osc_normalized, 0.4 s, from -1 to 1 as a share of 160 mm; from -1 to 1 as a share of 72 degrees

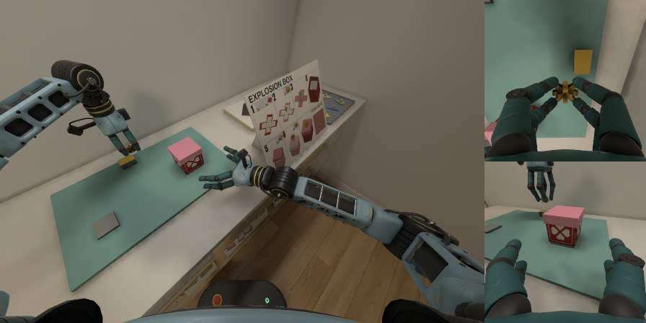R 466 84 872, 43 87 -23, 90 -45 0, 112, tips 19 -70 129, 19 71 129, -19 70 129, -19 -70 128. L 521 379 906, 1 1 -100, 73 69 1, 19, tips 19 18 130, 19 -17 130, -19 -20 131, -19 20 131. Base. Camera 131 2 1282, 66 0 -75, 0 -100 0

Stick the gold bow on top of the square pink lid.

[0.000, -0.002, 0.000, 0.000, 0.000, 0.000, -1.00, 0.000, 0.000, 0.000, 0.000, 0.000, 0.000, 0.000, 0.000, 0.000, 0.000, 0.000, 0.000, 0.005, -0.506, 0.130, 0.001, -0.001, 0.008, 0.95, 0.000, -0.008, -0.005, 0.000, 0.013, 0.000, 0.000, 0.017, -0.005, 0.000, -0.007, -0.004, 0.000, 0.000, 0.000]
